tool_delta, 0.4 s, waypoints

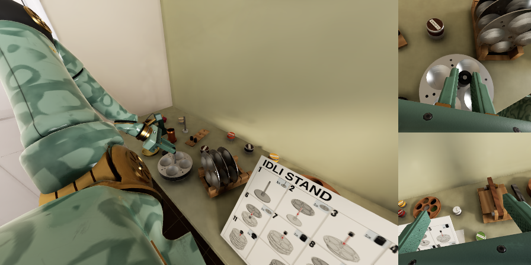R 454 83 -157, 63 50 60, 69 -1 -72, 110. L -119 386 442, 69 71 13, 18 1 -98, 19. Base. Head 59 34. Camera 537, 0 56 83, 100 0 0

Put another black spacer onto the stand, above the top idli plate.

R500499500 L464499535500500500481 B500500500 E500500
